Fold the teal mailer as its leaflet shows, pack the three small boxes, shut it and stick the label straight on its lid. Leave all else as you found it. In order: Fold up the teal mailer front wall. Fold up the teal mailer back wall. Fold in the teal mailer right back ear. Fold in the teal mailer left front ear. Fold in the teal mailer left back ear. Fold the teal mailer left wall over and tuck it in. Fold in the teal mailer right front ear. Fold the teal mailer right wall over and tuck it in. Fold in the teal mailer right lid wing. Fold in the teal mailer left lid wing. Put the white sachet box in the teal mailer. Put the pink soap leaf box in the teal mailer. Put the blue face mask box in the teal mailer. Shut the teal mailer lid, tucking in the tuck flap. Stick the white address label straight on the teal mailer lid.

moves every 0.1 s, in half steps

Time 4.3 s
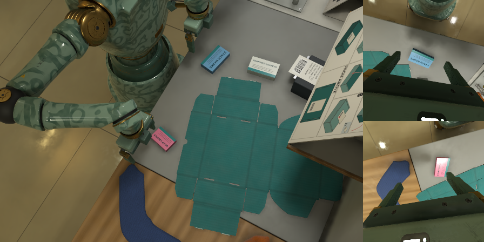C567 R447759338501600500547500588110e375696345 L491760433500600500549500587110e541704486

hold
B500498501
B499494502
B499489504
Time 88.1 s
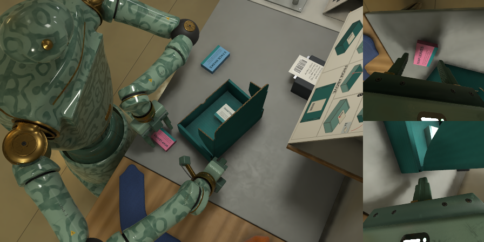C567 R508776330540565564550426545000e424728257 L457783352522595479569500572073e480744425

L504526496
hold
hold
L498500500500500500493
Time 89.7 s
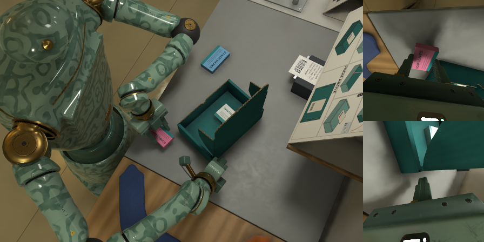C567 R508776330540565564550426545000e424728257 L457777353523595478570500571049e481742425

L514404513e530418501
L552426514500502502500e519456528
L588460514500504502500e510496549
L610480514500504500500e502518552
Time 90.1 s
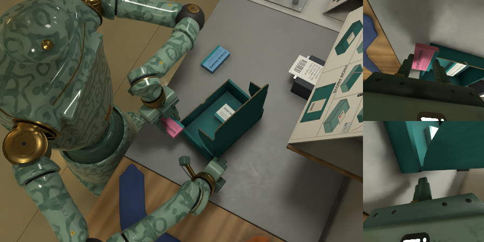C567 R507776330540565564550426545000e424728256 L470764356521595478572501570049e486732430

L612490509500504498500e496522539
L611496503500504498500e493526525
L606508498500506498500e489530509
L590538494e482546498
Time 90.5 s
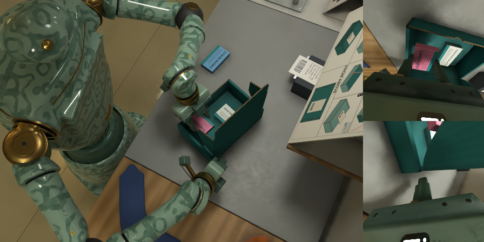C567 R508776330540565564550426545000e424728256 L493764356520595477574501567049e484737435

L565570491500502498500e473562491
L537590488e469568489
L517594488e467562492
L505572493500500498500e473544495
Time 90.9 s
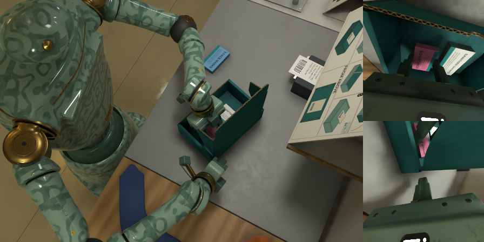C567 R508776330540566564550426545000e424728257 L500782353520595477574501567049e478750434

L502542496e484526498
L500516496
L498506498
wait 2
L500500500
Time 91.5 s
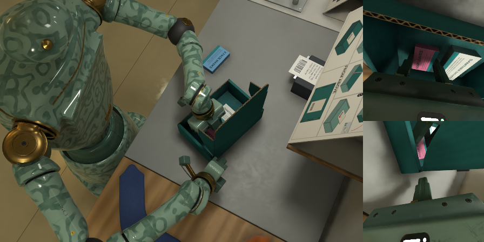C567 R507776330540565564550426545000e424728257 L501785353521595477574500567049e476753434

hold
hold
hold
L498500500500500500512
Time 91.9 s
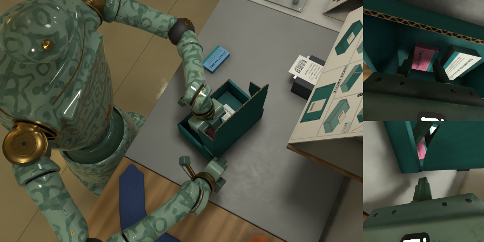C567 R507776330540565564550426545000e424728256 L501785353521595477574500567049e476753434

L498502500
L498502500
L494480503
L489446509
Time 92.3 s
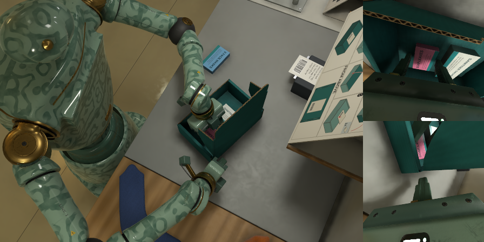C567 R508776330540565564550426545000e424728257 L500782353521595477574500567061e477752434

L486416516
L484400520
L502410536
L528432555500498500500
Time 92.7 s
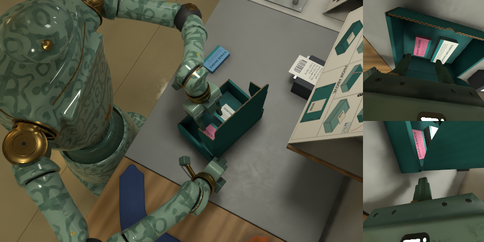C567 R507776329540565564550426545000e424728257 L499764359521595477574500567061e483741438

L552460571498496500500e505482558
L567482577498496498540e495502561
L571494578498498498540e488510558
L574496580498498498532e488508554
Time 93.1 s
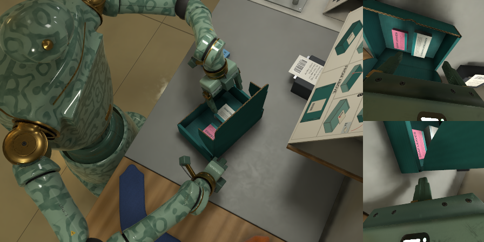C567 R508776330540565564550426545000e424728257 L514760375523594475573500568101e483739450

L574498582500496498500e488506550
L574498580500496496500e489504544
L554502584498496496500e482508552
L522510590498496496500e471512568
